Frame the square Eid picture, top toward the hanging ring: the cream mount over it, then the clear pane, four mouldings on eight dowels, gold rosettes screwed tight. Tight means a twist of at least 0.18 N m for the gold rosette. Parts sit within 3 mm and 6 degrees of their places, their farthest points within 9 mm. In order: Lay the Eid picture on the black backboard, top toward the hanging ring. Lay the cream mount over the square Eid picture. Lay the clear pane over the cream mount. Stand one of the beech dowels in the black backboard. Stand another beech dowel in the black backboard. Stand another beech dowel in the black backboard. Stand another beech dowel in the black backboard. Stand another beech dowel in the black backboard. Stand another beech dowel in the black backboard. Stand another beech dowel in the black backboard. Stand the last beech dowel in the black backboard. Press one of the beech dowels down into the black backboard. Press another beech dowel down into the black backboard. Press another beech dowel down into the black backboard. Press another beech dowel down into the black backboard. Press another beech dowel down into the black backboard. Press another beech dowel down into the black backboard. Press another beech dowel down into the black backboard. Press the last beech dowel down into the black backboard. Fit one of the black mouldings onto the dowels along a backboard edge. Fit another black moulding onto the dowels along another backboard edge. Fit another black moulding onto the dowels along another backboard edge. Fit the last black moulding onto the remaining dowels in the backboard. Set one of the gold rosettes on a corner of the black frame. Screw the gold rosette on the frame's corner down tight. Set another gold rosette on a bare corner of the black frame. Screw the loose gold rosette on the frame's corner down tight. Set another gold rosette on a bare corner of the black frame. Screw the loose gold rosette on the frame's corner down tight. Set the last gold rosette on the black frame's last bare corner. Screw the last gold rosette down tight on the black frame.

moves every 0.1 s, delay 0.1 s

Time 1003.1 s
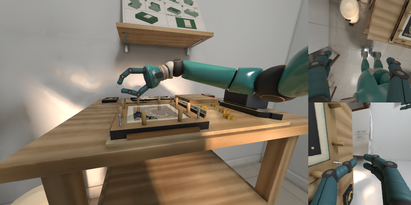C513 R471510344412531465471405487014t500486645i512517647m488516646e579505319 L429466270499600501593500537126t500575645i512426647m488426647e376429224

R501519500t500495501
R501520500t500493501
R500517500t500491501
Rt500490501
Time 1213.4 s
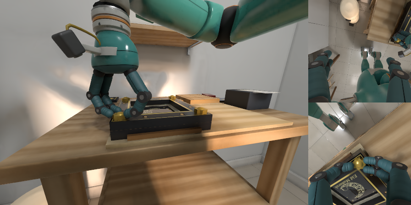C513 R481521300500600500411500546019t500479629i512516631m488515631e549468330 L429466270499600501593500537126t500575645i512426647m488426647e376429224

R501500500500531500500
R501500500500511500500t500518488i500483490m500484490
hold
hold
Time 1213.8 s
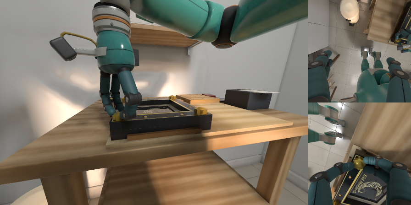C513 R481521300501600500435501576019t500479629i512516631m488515631e549468330 L429466270500600501593500537126t500575645i512426647m488426647e376429224

R500500500500518500500
R501500500500536500500e502494500
R501500499500542500500t500517489i500484491m500485491
R501500499500542500500t500514492i500487493m500488493
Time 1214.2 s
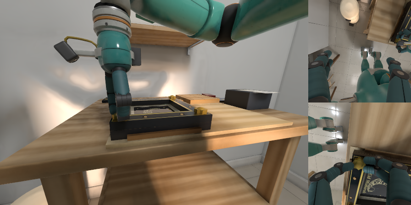C513 R481521300500600499464501593019t500479629i512516631m488515631e549467330 L429465270499600501593500537126t500575645i512426647m488426647e376429224

R500500499500542500500t500516491i500485492m500486492
R500500499500540500500t500517489i500484491m500485491
R500500499500525500500t500518488i500483490m500484490
R500500500500509500500
